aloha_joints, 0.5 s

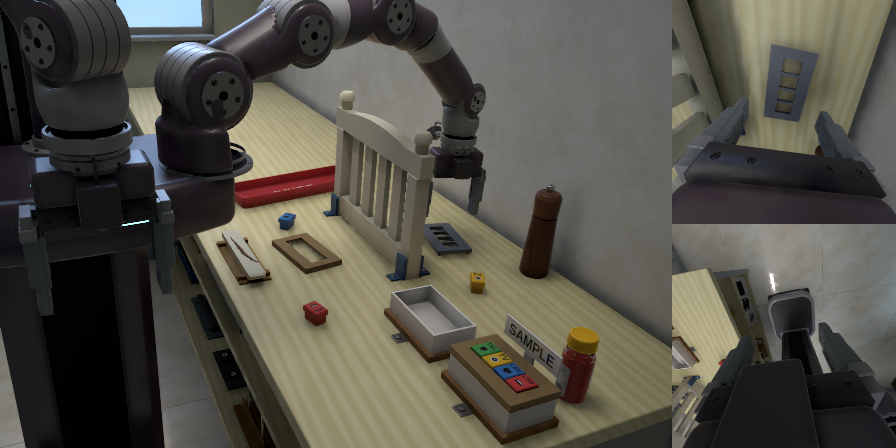R joints -36 14 14 108 0 44 36, 348 23 265, 0 0 -100, 0 -100 0, 94. L joints 102 65 5 62 0 48 -116, -52 706 84, 1 -1 -100, 23 97 0, 94. Torso joints 736. Base. Camera 886 -9 568, -81 40 -42, 42 90 5
[1.787, 1.135, 0.094, 1.083, 0.008, 0.836, -2.023, 1.00, -0.627, 0.243, 0.240, 1.885, 0.002, 0.774, 0.625, 1.00, 0.736, 0.000, 0.000, 0.000]

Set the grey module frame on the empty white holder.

[1.795, 1.170, 0.096, 1.057, 0.003, 0.819, -2.027, 1.00, -0.627, 0.243, 0.240, 1.885, 0.001, 0.774, 0.626, 1.00, 0.736, 0.000, 0.000, 0.000]
